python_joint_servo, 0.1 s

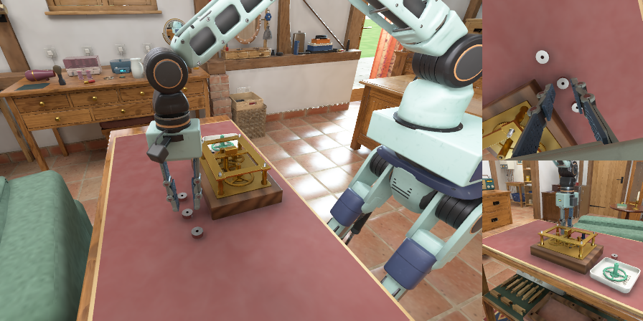R joints 13 54 13 72 -12 55 -75, 642 -56 63, 0 0 -100, 98 -22 0, 34. Torso joints 374. Base. Camera 673 398 428, -29 -81 -52, -94 35 -1
arm.servo_j([0.219, 0.940, 0.221, 1.259, -0.218, 0.964, -1.314])
arm.gripper.move(0.034)
torso.move(0.374)
base.move(0.000, 0.000, 0.000)

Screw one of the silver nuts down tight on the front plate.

arm.servo_j([0.216, 0.962, 0.214, 1.259, -0.218, 0.941, -1.301])
